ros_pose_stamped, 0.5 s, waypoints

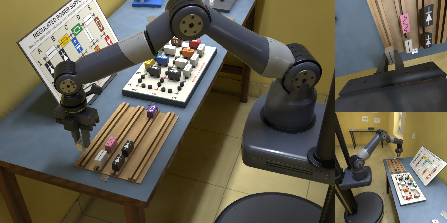R 595 311 60, 0 -1 -100, -100 2 0, 19. Base. Camera 6 1090 909, 30 -72 -62, -94 -35 -4
pose: {position: {x: 0.5948, y: 0.3110, z: 0.0605}, orientation: {x: 0.701, y: -0.713, z: 0.004, w: 0.002}}
gripper: {position: 0.0187}
base: {forward: 0.0000, left: 0.0000, turn_left: 0.000}

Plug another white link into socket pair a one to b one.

pose: {position: {x: 0.5933, y: 0.2312, z: 0.1032}, orientation: {x: 0.703, y: -0.712, z: 0.003, w: 0.002}}
gripper: {position: 0.0097}
base: {forward: -0.0003, left: -0.0001, turn_left: 0.000}
